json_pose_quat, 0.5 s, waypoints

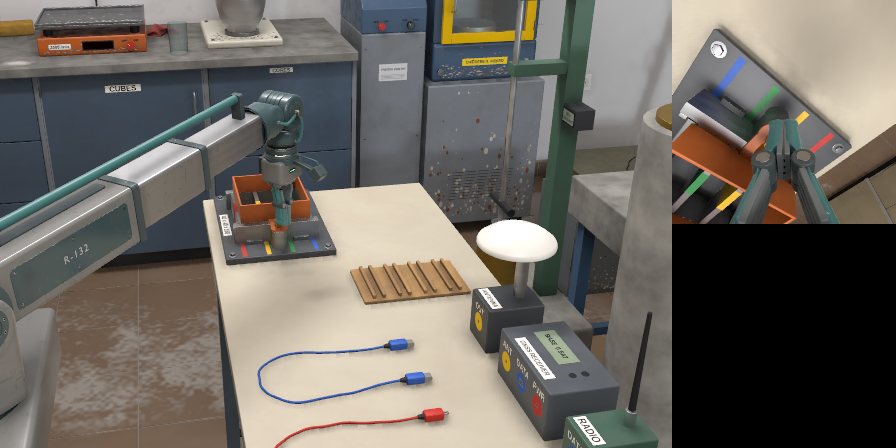R 562 562 91, 0 1 -100, -72 -70 -1, 0. Base. Camera 341 -971 804, 19 88 -43, 98 -21 0
{"arm": {"position": [0.562, 0.562, 0.091], "rotation": [0.004, -0.921, 0.389, 0.000], "gripper": 0.000}, "base": [0.000, 0.000, 0.000]}

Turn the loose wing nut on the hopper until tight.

{"arm": {"position": [0.558, 0.609, 0.091], "rotation": [0.003, -0.983, 0.181, -0.002]}}
